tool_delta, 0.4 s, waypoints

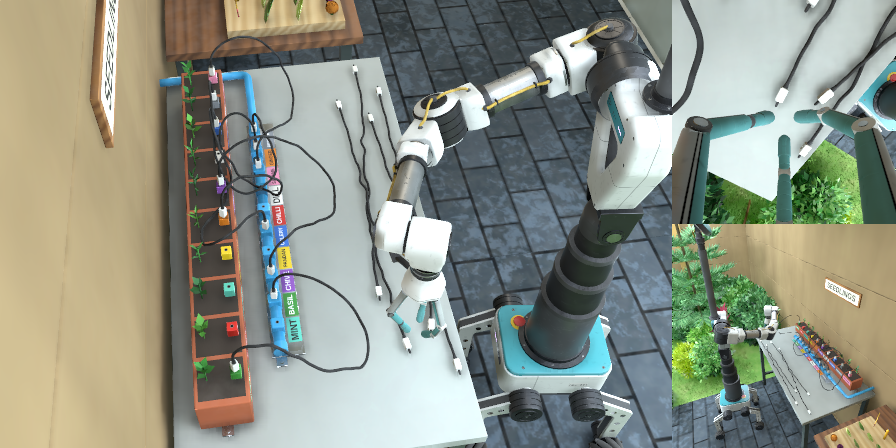R 171 1397 836, 1 100 -1, 98 0 20, 27, tips 0 -19 200, 17 10 199, -17 10 200. Base. Camera 2294, 0 78 62, 100 0 0

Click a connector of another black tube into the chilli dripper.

R498500526500501501501t500500500i500500501m499500501 B500499500
